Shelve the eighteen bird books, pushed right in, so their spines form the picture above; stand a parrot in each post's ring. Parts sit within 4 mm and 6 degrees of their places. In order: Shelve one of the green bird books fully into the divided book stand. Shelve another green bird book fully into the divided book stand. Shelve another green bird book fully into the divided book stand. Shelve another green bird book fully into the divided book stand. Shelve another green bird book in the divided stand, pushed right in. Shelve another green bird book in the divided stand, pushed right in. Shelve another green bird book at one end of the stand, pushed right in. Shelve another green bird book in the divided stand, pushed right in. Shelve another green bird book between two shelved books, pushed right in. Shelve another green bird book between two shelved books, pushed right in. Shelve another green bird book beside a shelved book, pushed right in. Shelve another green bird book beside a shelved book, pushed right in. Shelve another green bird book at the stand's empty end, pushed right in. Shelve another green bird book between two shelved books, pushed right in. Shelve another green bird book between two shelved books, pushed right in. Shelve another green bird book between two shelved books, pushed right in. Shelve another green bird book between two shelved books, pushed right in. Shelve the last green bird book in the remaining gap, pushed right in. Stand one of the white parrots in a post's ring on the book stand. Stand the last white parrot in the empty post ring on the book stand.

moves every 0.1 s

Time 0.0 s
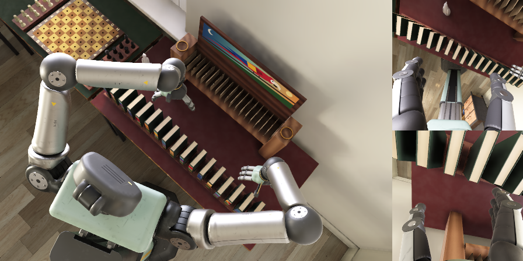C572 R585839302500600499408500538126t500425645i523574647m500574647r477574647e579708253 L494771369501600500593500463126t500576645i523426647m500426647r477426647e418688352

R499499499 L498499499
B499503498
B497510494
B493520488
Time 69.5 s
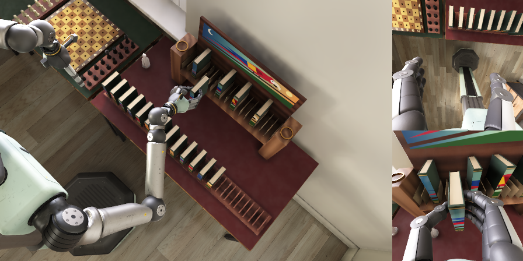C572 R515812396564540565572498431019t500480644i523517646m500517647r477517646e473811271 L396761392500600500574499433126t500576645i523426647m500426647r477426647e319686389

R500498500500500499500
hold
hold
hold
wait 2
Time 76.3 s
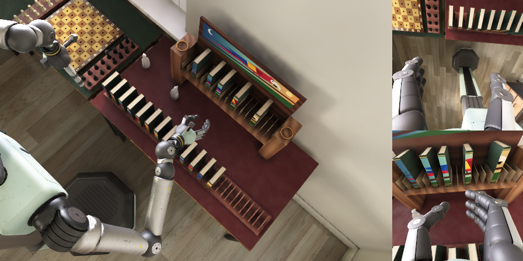C572 R521817361561542567574500432031t500475644i523524647m500524647r477524647e470814235 L395761392501600500574499433126t500576645i523426647m500426647r477426647e320686389

R496511450
R494516451
R494518451
R493518452e489473449
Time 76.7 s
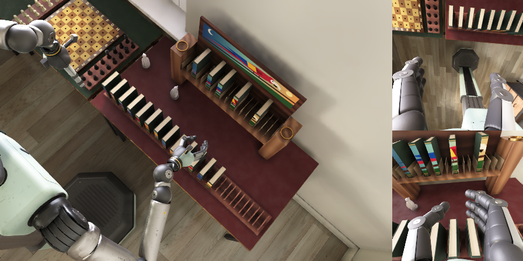C572 R519824339561542567574500432031t500475644i523524647m500524647r477524647e465807212 L396761392500600500574499433126t500576645i523426647m500426647r477426647e320686389

R493518452
R493518453
R494519453
R496521453
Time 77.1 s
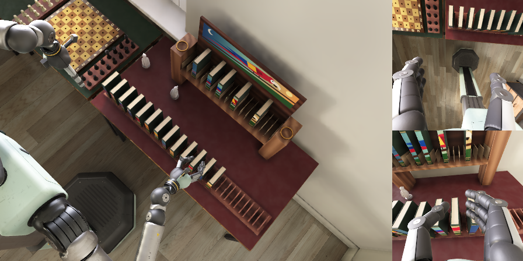C572 R516832318561542567574501432031t500475644i523524647m500524647r477524647e459793192 L396761392500600500574499433126t500576645i523426647m500426647r477426647e320686389

R502526456
R509530460499500499500e485487483
R516534465
R521535472500500500500
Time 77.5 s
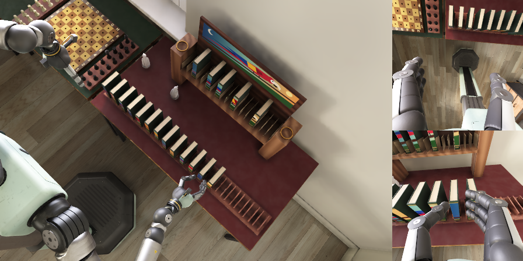C572 R520845300561542567574500433031t500475644i523524647m500524647r477524647e452787184 L395761392501600500574499433126t500576645i523426647m500426647r477426647e320686389

R522533481
R519526490
R513515496
R505505501
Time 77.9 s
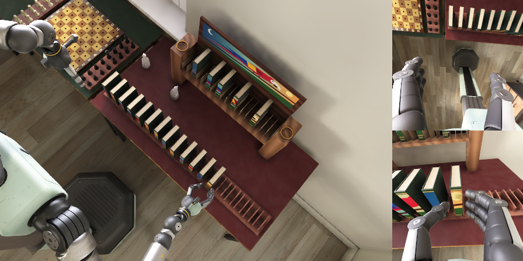C572 R528856294561542567574500433031t500475644i523524647m500524647r477524647e452792186 L396761392500600500574500433126t500576645i523426647m500426647r477426647e320686389

hold
hold
hold
hold
hold
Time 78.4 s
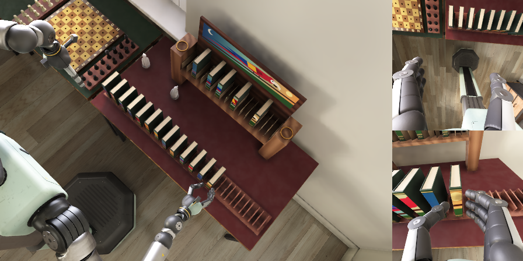C572 R529857295561542567574500433031t500475644i523524647m500524647r477524647e452792187 L396761392500600500574500433126t500576645i523426647m500426647r477426647e320686389

hold
hold
R498498501
hold
R499499500
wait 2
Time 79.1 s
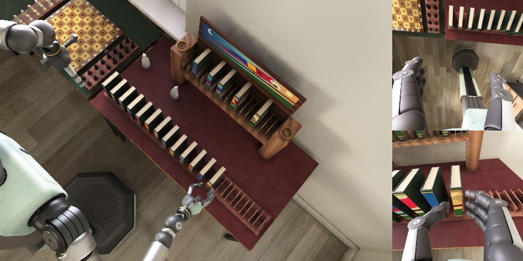C572 R529857295561542567574500433031t500475644i523524647m500524647r477524647e452792187 L396761392500600500574500433126t500576645i523426647m500426647r477426647e320686389

R505501507e507504507
R512503513
R516503516
R514502516
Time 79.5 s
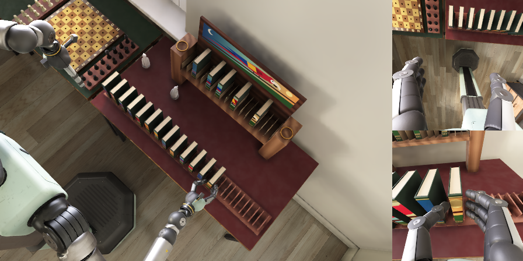C572 R534858300561542567574500433031t500475644i523524647m500524647r477524647e455796191 L396761392500600500574500433126t500576645i523426647m500426647r477426647e320686389

R508500510
hold
hold
hold
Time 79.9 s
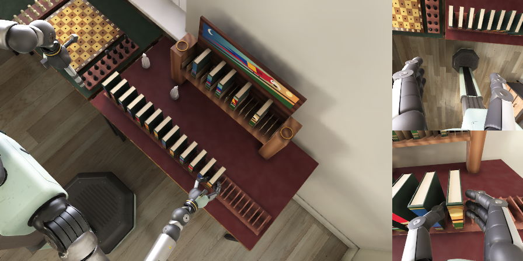C572 R536859303561542567574500433031t500475644i523524647m500524647r477524647e456798193 L396761392500600500574500433126t500576645i523426647m500426647r477426647e320686389

Rt500501501i500497500m500497500r500497500
Rt500504501i500494500m500494500r500494500
Rr500494500
Rt500505500i500494500m500494500r500494500
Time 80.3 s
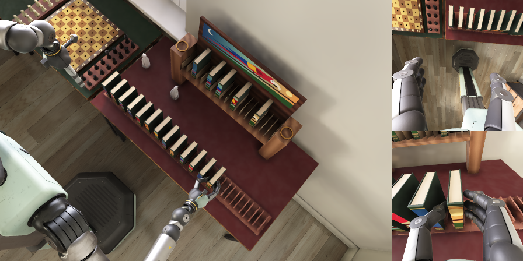C572 R536859303561542567574500433025t500477645i523519647m500519647r477520647e456798193 L396761392500600500574500433126t500576645i523426647m500426647r477426647e320686389

Rt500499500i500494500m500494500r500494500
Ri500499499m500499499r500494499
Rt500508498i500497499m500497499r500497499
Rt500519493i500494497m500494497r500494497
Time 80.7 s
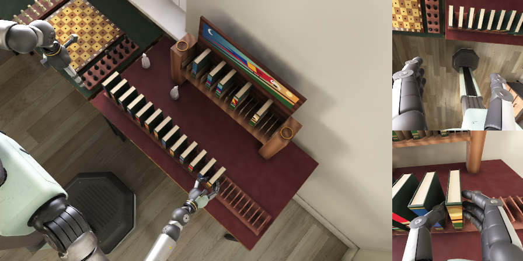C572 R536859302561542567574500433023t500476646i523517647m500516647r477515647e456798193 L396761392500600500574500433126t500576645i523426647m500426647r477426647e320686389

Rt500527488i500488495m500488495r500491495
Rt500527488i500486495m500486495r500488495
R499496500i500486495m500486495r500487495
R499482500t500525489
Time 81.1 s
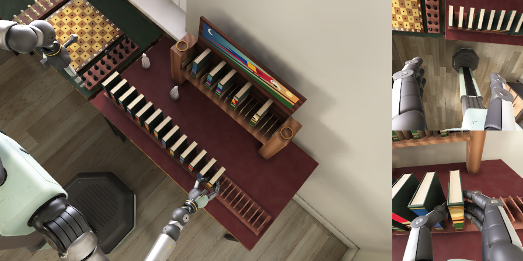C572 R536858302561542567574500433019t500479645i523517647m500516646r477516646e456798193 L396761392500600500574500433126t500576645i523426647m500426647r477426647e320686389

R501465502e511478493
R508454509e518476498
R516454517e521483506
R525458524500501499500e524493516
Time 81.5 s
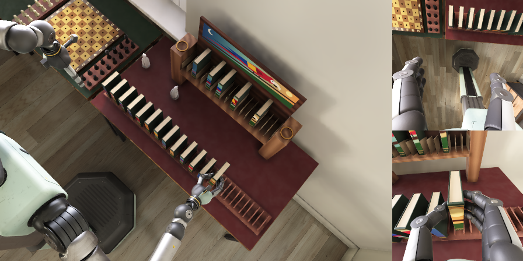C572 R540842306561543567574500433019t500479645i523517647m500516646r477516646e463789192 L396761392500600500574500433126t500576645i523426647m500426647r477426647e320686389

R531462528e525500523
R532465529501501499500e523505527
R532465529501501498500
R531465528
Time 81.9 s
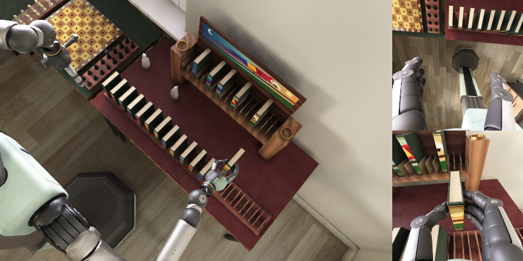C572 R555827319563541566573499431019t500479645i523517647m500516646r477516646e473790204 L396761392500600500574500433126t500576645i523426647m500426647r477426647e320686389

R530465528
R528468526500501499500
R524474523
R520482521
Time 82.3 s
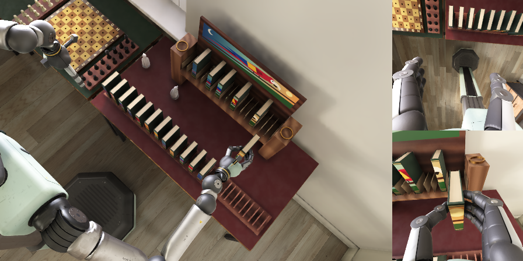C572 R568815331564541565572498431019t500479645i523517647m500516646r477516646e481794219 L396761392500600500574500433126t500576645i523426647m500426647r477426647e320686389

R517490518
R512495515
R508497512
R505497508e504500512
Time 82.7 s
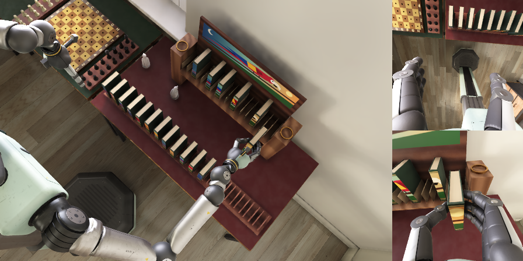C572 R575813338564541565572498431019t500479645i523517647m500516646r477516646e484795229 L396761392500600500574500433126t500576645i523426647m500426647r477426647e319686389

R502498504e503499507
R501497501e501500505
Re500501503
hold
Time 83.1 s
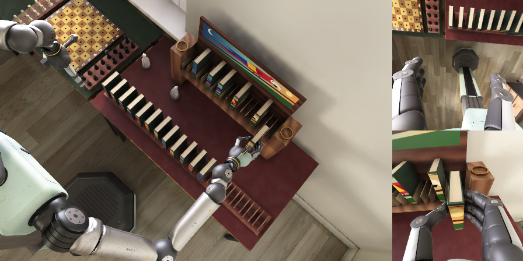C572 R576813339564541565572498431019t500479645i523517647m500516646r477516646e485795231 L396761392500600500574500433126t500576645i523426647m500426647r477426647e319686389

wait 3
Ri500485494m500485494
hold
hold
R499498501501500499500
R501498503501500498500
R504498506
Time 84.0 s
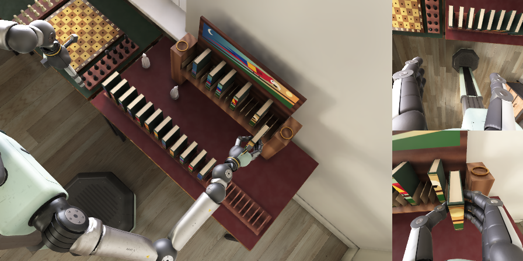C572 R576813339564540565572498431019t500479645i523517647m500516646r477516646e485795231 L396761392500600500574500433126t500576645i523426647m500426647r477426647e319686389

R506497508
R504498506
R500498502
hold
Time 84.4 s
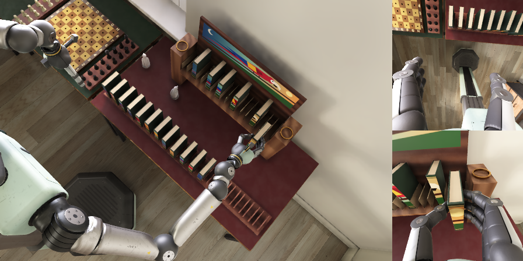C572 R579813342564540565572497431019t500479645i523517647m500516646r477516646e485796235 L396761392500600500574500433126t500576645i523426647m500426647r477426647e320686389

hold
hold
hold
R509498511
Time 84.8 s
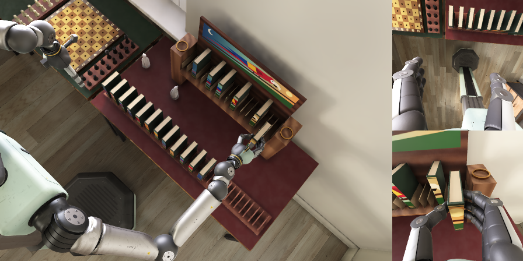C572 R579813342564540565572497431019t500479645i523517647m500516646r477516646e485796235 L396761392500600500574500433126t500576645i523426647m500426647r477426647e319686389

R520498523
R525498530
R523499528
R514502519
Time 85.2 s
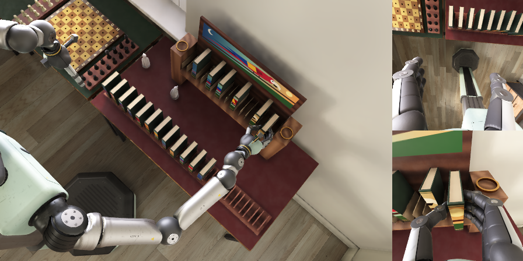C572 R590813353564540566572498431019t500479645i523517647m500516646r477516646e489793252 L396761392500600500574500433126t500576645i523426647m500426647r477426647e320686389

R506505509t500524490r500488496
R501503502
hold
hold
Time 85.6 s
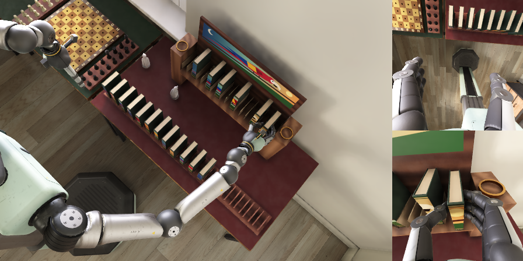C572 R592815356564539566572497431019t500479645i523517647m500516646r477516646e489793256 L396761392500600500574500433126t500576645i523426647m500426647r477426647e319686389

hold
hold
hold
Rt500513496i500492497m500492497r500494498
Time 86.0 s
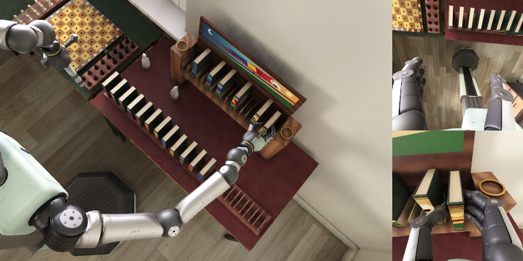C572 R592815356564539566572497431019t500479645i523517647m500516646r477516646e489793256 L396761392500600500574500433126t500576645i523426647m500426647r477426647e319686389

Rt500501500i500500501m500499500r500499500
Rt500499500i500501500m500501500r500501500
hold
Rt500500499i500501499m500501499r500501499
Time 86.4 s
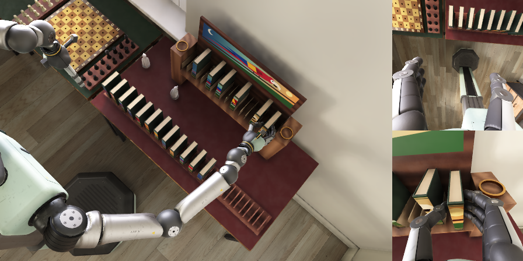C572 R592815356564539566572497431023t500477645i523518647m500518647r477518647e489793256 L396761392500600500574500433126t500576645i523426647m500426647r477426647e319686389

Rt500500499m500501500r500501500
Rt500496500i500504500m500504500r500504500
Rt500496500i500504500
Rt500497500m500503500r500504500
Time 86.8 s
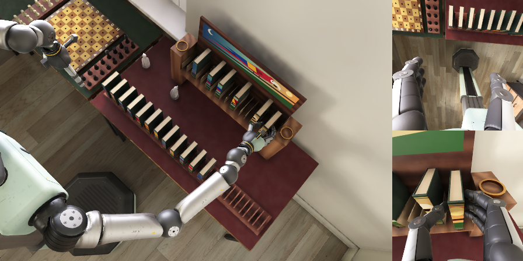C572 R592815356564539566572497431029t500475645i523521647m500521647r477521647e489793256 L396761392500600500574500433126t500576645i523426647m500426647r477426647e319686389

Rt500499500i500503500m500503500r500503500
R495504496t500501500
R489513489500499501500i500501500e497505487
R483523484e494511480
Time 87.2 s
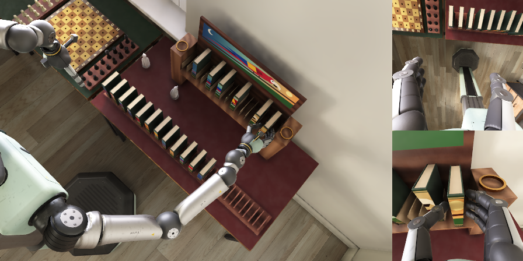C572 R590818354564540566572498431032t500474645i523524647m500524647r477523647e488794253 L396761392500600500574500433126t500576645i523426647m500426647r477426647e319686389

R479532483500499502500e491515478
R478532491500499502500
R481523504500499502500
R489511514
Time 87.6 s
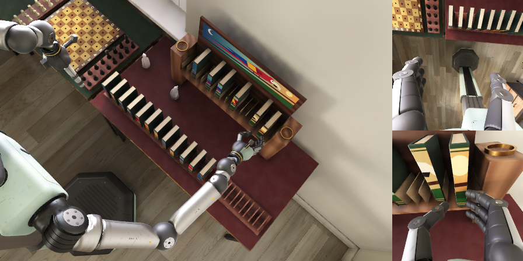C572 R581831350562542567573500432032t500475645i523524647m500524647r477524647e484800246 L396760391500600500574500433126t500576645i523426647m500426647r477426647e319686389

R500504514
R506500512
R508499511
R506498508
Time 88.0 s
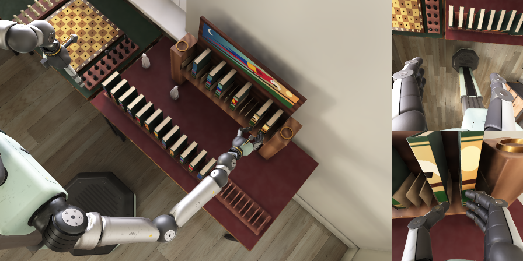C572 R583832356562542567573500432032t500475645i523523646m500524647r477524647e485800253 L396761392500600500574500433126t500576645i523426647m500426647r477426647e320686389

R503498504
hold
hold
R488497489
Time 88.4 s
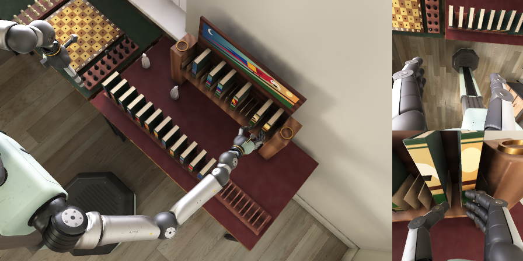C572 R584832357562542567573500432032t500475645i523523646m500524647r477524647e485800255 L396761392500600500574500433126t500576645i523426647m500426647r477426647e320686389

R476496476
R468498468e491506453
R461501466
R457505466500499500500
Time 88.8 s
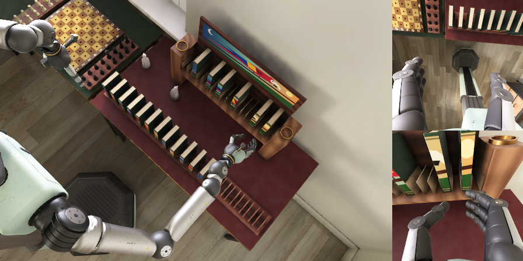C572 R574832347562542567573500432032t500475645i523524647m500524647r477524647e481803235 L396761392500600500574500433126t500576645i523426647m500426647r477426647e319686389

R458507468
R459509470e485494456
R457510470e485489456
R457509469e484486458
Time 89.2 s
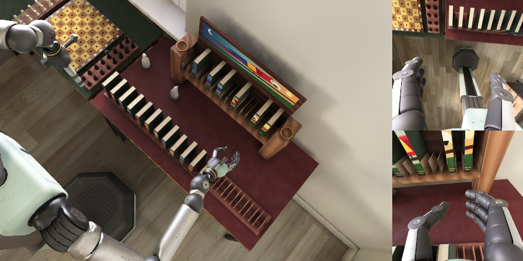C572 R553836331561543567574500433032t500475645i523524647m500524647r477524647e473800214 L396761392500600500574500433126t500576645i523426647m500426647r477426647e320686389

R458508469e485484462
R458509469e485482465
R459509470e485480468
R458509469e485479470
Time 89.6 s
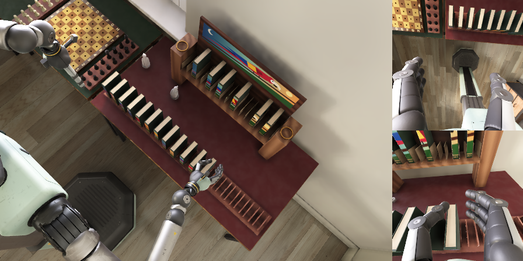C572 R534840317561542567574501433032t500475645i523524647m500524647r477524647e466791197 L396761392500600500574500433126t500576645i523426647m500426647r477426647e320686389

R458511469e484482474
R461517471e481491479
R466524475e478502484
R481530485
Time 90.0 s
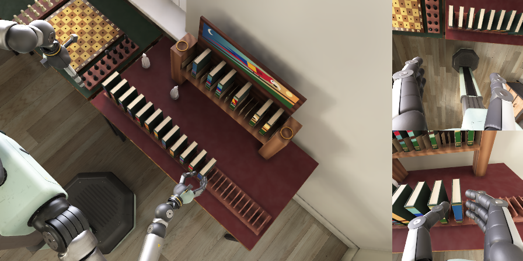C572 R518848305561542567574501433032t500475645i523524647m500524647r477524647e458787188 L396761392500600500574500433126t500576645i523426647m500426647r477426647e320686389

R496531497
R502521503
R502508504
hold
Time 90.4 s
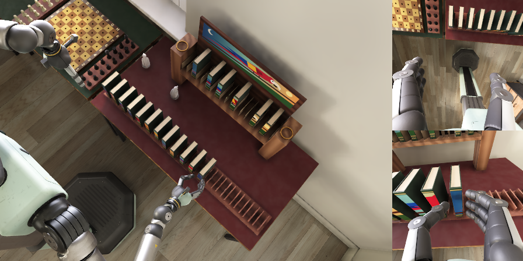C572 R518857305561542567574500433032t500475645i523524647m500524647r477524647e454794189 L396761392500600500574500433126t500576645i523426647m500426647r477426647e320686389

hold
hold
R506501507
R514505515
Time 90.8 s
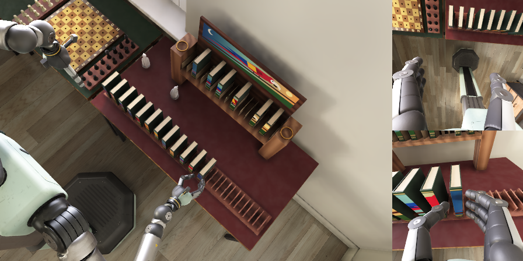C572 R518857305561542567574500433032t500475645i523524647m500524647r477524647e455796190 L396761392500600500574500433126t500576645i523426647m500426647r477426647e320686389

R517504518
R514502516
R507500509
hold
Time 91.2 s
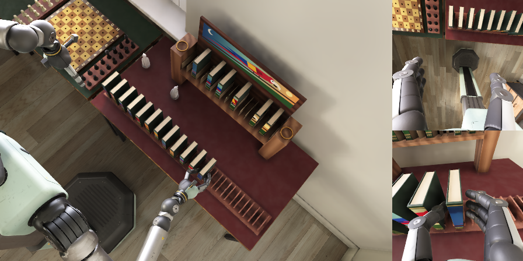C572 R525859313561542567574500433032t500475645i523524647m500524647r477524647e456802196 L396761392500600500574500433126t500576645i523426647m500426647r477426647e320686389

hold
hold
hold
hold
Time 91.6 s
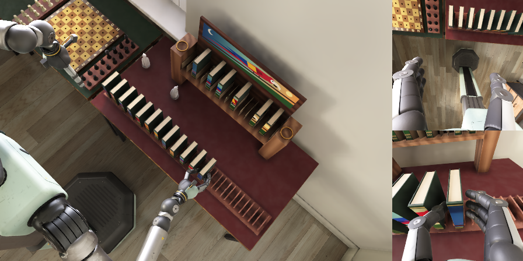C572 R525859312561542567574501433032t500475645i523524647m500524647r477524647e456801196 L396761392501600500574500433126t500576645i523426647m500426647r477426647e320686389

R500500500
hold
hold
hold
R499499500t500503500i500496500m500496500r500497500
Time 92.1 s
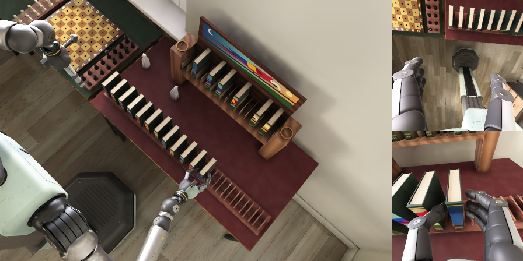C572 R525859313561542567574501433032t500475645i523524647m500524647r477524647e456802196 L396761392500600500574500433126t500576645i523426647m500426647r477426647e320686389

Rt500505500i500495500m500495500r500495500
Ri500495500m500495500r500495500
Rt500505500i500495500m500495500r500495500
Rt500499500i500494500m500495500r500495500
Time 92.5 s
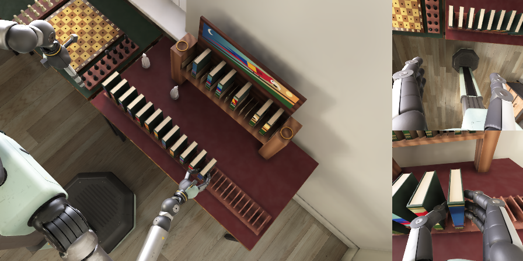C572 R525859313561542567574501433023t500478645i523519647m500519647r477519647e456802197 L396761392500600500574500433126t500576645i523426647m500426647r477426647e320686389

Rt500499500i500499500m500499500r500498500
Rt500510496i500496498m500496498r500496498
Rt500521492i500493497m500492497r500493497
Rt500527488i500488495m500487495r500489495
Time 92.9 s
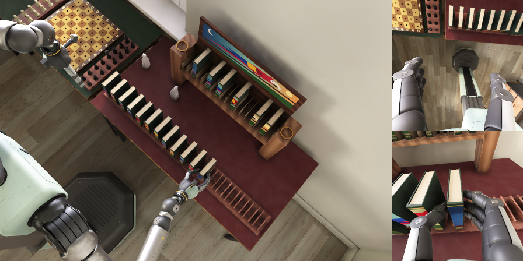C572 R525859313561542567574500433020t500479644i523517647m500517646r477517646e456802197 L396761392500600500574500433126t500576645i523426647m500426647r477426647e320686389

Rr500488496
R499490500t500524489i500487495e506493499
R499475500
R504464506500500499500
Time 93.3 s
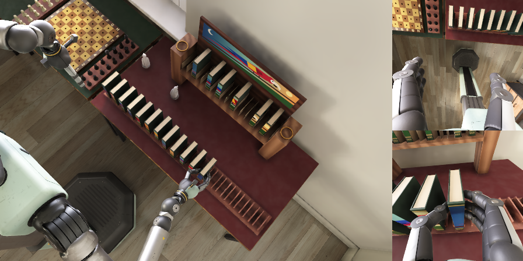C572 R525855313561542567574500433019t500480644i523517646m500517646r477517646e458798195 L396761392500600500574500433126t500576645i523426647m500426647r477426647e320686389

R512464516
R521470526500501498500
R529480534501501498500
R525489539501501499500e513524538
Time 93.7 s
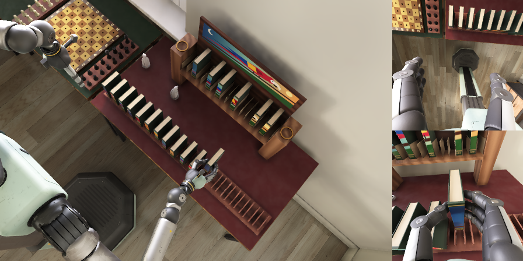C572 R535843323562541566573499432019t500480644i523517646m500517646r477517646e464801203 L396761392500600500574500433126t500576645i523426647m500426647r477426647e320686389

R516488543501501498500e511524542
R501485545e507523541
R483484543e502521536
R472484542500500500500e499520534
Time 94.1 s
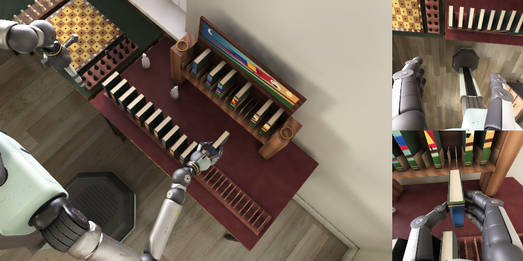C572 R537838343564540566572498431019t500480644i523517646m500517646r477517646e468810219 L396761392500600500574500433126t500576645i523426647m500426647r477426647e320686389

R468484539e498518534
R468484538e497516534
R468485538e496515535
R467485538e497513538
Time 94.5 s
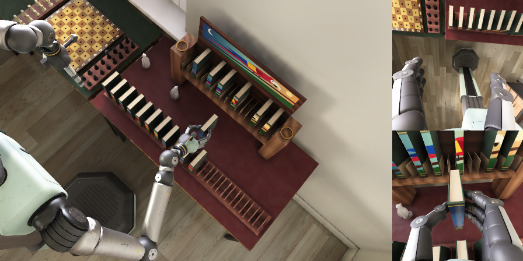C572 R523832360564540566572498431019t500480644i523517646m500517646r477517646e466817234 L396761392500600500574500433126t500576645i523426647m500426647r477426647e320686389

R466485538e497510540
R467485537e498507541
R467485537e500503543
R467485538e501500545
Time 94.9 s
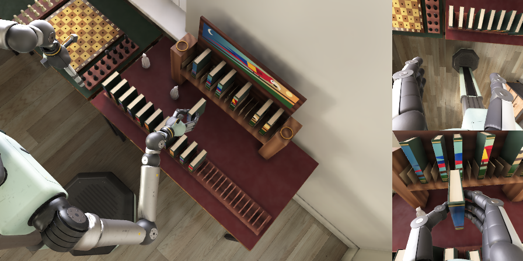C572 R509826377564540566572498431019t500480644i523517646m500517646r477517646e466821251 L395761392500600500574500433126t500576645i523426647m500426647r477426647e320686389

R467484539e501496547
R468485537e500493547
R467484538e499490548
R467485537e497487548
